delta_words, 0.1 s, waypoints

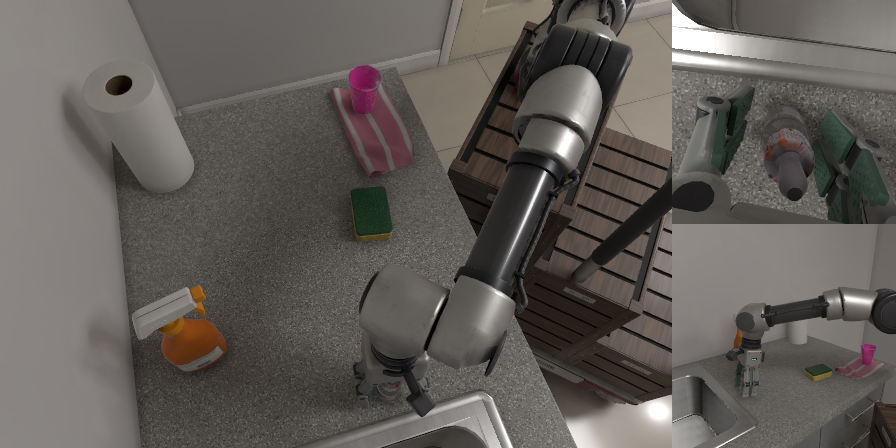R 69 770 133, 2 99 -17, -99 0 -11, 63. Camera 802, -1 88 47, 100 1 0

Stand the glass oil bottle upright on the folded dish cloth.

R left 1 up 1 near 1 tipaway 0 close 33
